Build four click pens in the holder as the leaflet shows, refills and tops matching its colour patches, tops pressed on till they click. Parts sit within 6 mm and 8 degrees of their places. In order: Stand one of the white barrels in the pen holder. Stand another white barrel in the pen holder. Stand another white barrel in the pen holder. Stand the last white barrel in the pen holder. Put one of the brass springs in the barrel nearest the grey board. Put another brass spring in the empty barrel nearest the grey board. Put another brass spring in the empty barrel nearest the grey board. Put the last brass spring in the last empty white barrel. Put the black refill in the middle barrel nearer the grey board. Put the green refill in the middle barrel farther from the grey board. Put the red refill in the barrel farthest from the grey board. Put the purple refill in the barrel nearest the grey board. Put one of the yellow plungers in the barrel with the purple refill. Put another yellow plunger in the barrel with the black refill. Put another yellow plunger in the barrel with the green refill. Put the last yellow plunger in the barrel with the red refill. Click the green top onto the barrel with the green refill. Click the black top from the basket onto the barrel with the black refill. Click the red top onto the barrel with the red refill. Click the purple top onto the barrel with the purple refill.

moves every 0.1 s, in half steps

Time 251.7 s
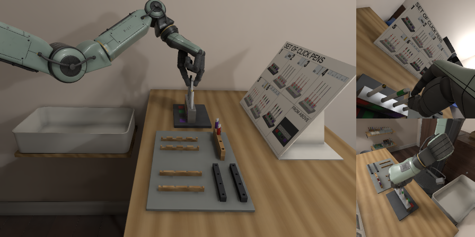C527 R513569459505595470597488480000t520545648i522569650m508554576r486552567e421547423

hold
Rt501505499i500495499
Rt499500500i500499500
Rt500499500i500501500
hold
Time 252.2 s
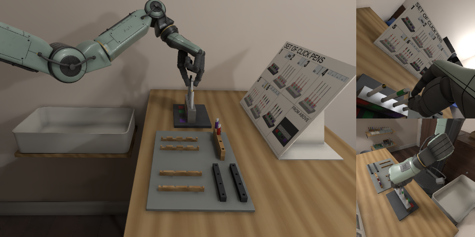C527 R513569459505595470597488480000t519543649i522570650m508554576r486552567e421548423

Rt501499500i500501500
hold
Rt501496500i500504500
hold
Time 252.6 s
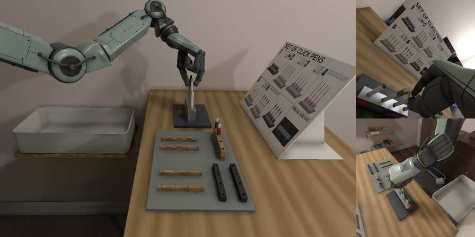C527 R513569459505595470597488480002t520542649i522572650m508554576r486552567e421548423

Rt500496500m500500502r500499503
Ri499501500m500496505r500499506
R501490498m500500506r500499506
R500470500m500500505r500499506
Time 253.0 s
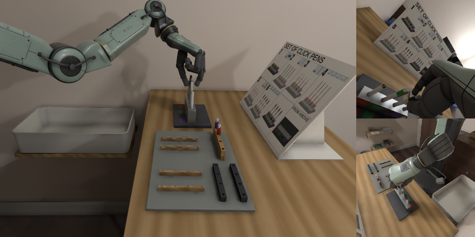C527 R513568459505595470597488480006t520538649i521575650m508552580r486551573e421547423

R502458494500494500500m500503506r500498505
R504460486500484500500i500501500m500500507r500498505
R508474477500474500500
R510490470500468500500m500499503
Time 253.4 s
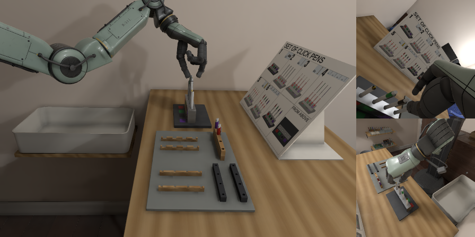C527 R514560457509595471599488491007t520538649i521575650m508553588r486548579e422549421

R511504468499466502500
R513508468499464502500t499499500
R512508470500464500500
R510508470500464500500
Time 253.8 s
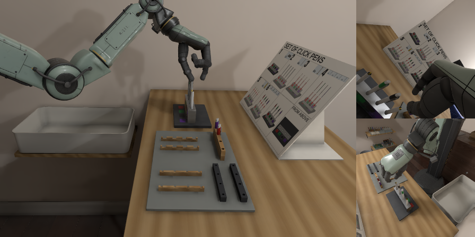C527 R517562450516595474598489518008t519537649i521576650m508552589r486548579e422557412

R511510468500464500500
R511512468502464501500
R512510470502464501500
R512510470500464500500
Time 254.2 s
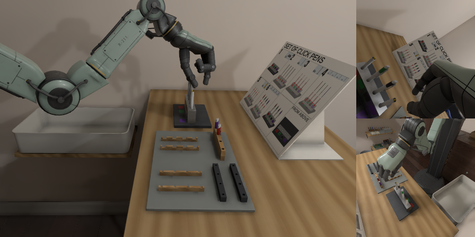C527 R520564444523595479589488545008t519537649i521576650m508552589r486548579e423563402

R511510468500464500500
R511512468500466500500
R513510468502466501500
R513512468501464502500
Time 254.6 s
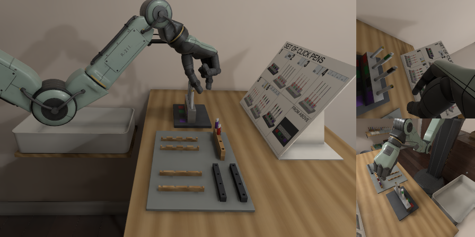C527 R522566437528595486573488567008t519537649i521576650m508552589r486548579e425566393

R513512468499464502500
R513512468499464502500
R513512468502464501500
R513512466502464501500
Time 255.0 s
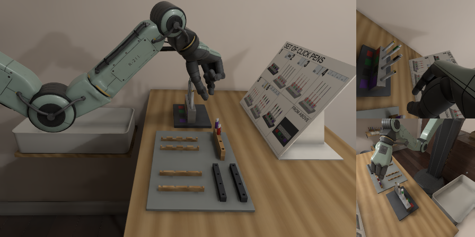C527 R525569431530595494552489585008t519537649i521576650m508552589r486548579e429565385

R513512466499464502500
R515512469499464502500
R514512471499464502500
R513514468499464502500
